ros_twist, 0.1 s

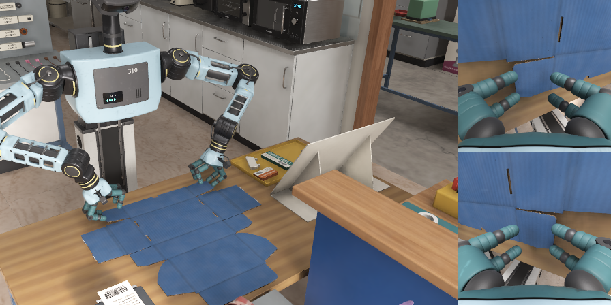R 363 -164 23, 0 42 -91, 0 -91 -42, 42, tips 19 -28 112, 19 30 114, -19 30 114, -19 -28 113. L 364 177 21, 0 -41 -91, 0 -91 41, 42, tips 19 28 113, 19 -30 114, -19 -30 114, -19 28 112. Base. Camera 1599 -583 890, -73 51 -45, 56 83 3

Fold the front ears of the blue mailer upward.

right_twist: {linear: {x: -0.002, y: 0.029, z: 0.085}, angular: {x: 0.00, y: 0.00, z: 0.00}}
right_gripper: {position: 0.039}
right_thumb: {thumb_x: 0.000, thumb_y: 0.000, thumb_z: 0.000}
right_index: {index_x: 0.000, index_y: -0.010, index_z: -0.010}
right_middle: {middle_x: 0.000, middle_y: -0.009, middle_z: -0.010}
right_ring: {ring_x: 0.000, ring_y: 0.000, ring_z: 0.000}
left_twist: {linear: {x: -0.001, y: -0.049, z: 0.087}, angular: {x: 0.00, y: 0.00, z: 0.00}}
left_gripper: {position: 0.039}
left_thumb: {thumb_x: 0.000, thumb_y: 0.000, thumb_z: 0.000}
left_index: {index_x: 0.000, index_y: 0.012, index_z: -0.007}
left_middle: {middle_x: 0.000, middle_y: 0.013, middle_z: -0.003}
left_ring: {ring_x: 0.000, ring_y: 0.000, ring_z: 0.000}
cmd_vel: {linear: {x: 0.000, y: 0.000}, angular: {z: 0.00}}
